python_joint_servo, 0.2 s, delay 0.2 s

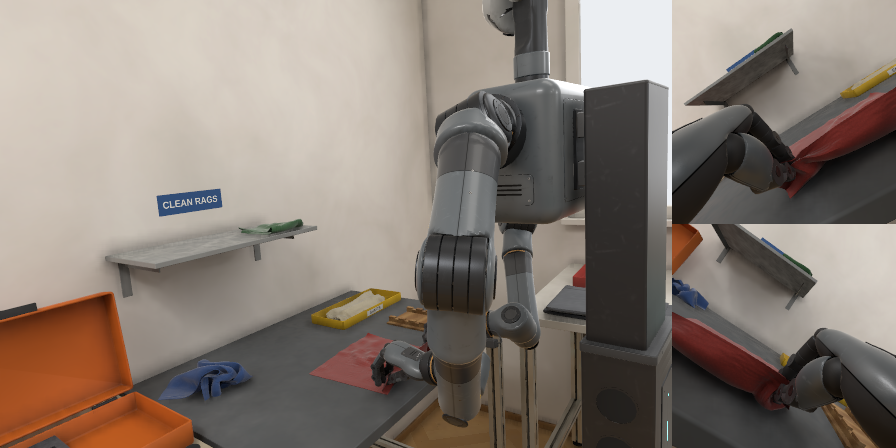R joints 32 29 -120 90 -54 -94 137, 322 -9 34, 63 16 -76, 76 7 65, 0, tips 16 41 124, 24 51 125, 6 53 127, -13 48 121. L joints -22 53 -59 97 -98 -61 146, 300 195 37, 64 -7 -76, -77 -7 -64, 0, tips 16 -39 124, 24 -51 125, 6 -48 125, -13 -48 121. Torso joints 794. Base. Camera -297 927 502, 69 -71 -13, -72 -69 -8
right.servo_j([0.557, 0.499, -2.101, 1.574, -0.948, -1.646, 2.392])
right.gripper.move(0.000)
right.move_thumb(0.016, 0.041, 0.124)
right.move_index(0.024, 0.051, 0.125)
right.move_middle(0.006, 0.053, 0.127)
right.move_ring(-0.013, 0.048, 0.121)
left.servo_j([-0.382, 0.930, -1.032, 1.698, -1.709, -1.056, 2.547])
left.gripper.move(0.000)
left.move_thumb(0.016, -0.039, 0.124)
left.move_index(0.024, -0.051, 0.125)
left.move_middle(0.006, -0.048, 0.125)
left.move_ring(-0.013, -0.048, 0.121)
torso.move(0.794)
base.move(0.000, 0.000, 0.000)

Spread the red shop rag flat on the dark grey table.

right.servo_j([0.552, 0.491, -2.105, 1.554, -0.964, -1.661, 2.398])
right.move_thumb(0.021, 0.076, 0.107)
right.move_index(0.022, 0.032, 0.116)
right.move_middle(0.006, 0.039, 0.119)
right.move_ring(-0.012, 0.048, 0.121)
left.servo_j([-0.379, 0.922, -1.036, 1.677, -1.734, -1.080, 2.561])
left.move_thumb(0.022, -0.071, 0.108)
left.move_index(0.022, -0.031, 0.116)
left.move_middle(0.006, -0.039, 0.119)
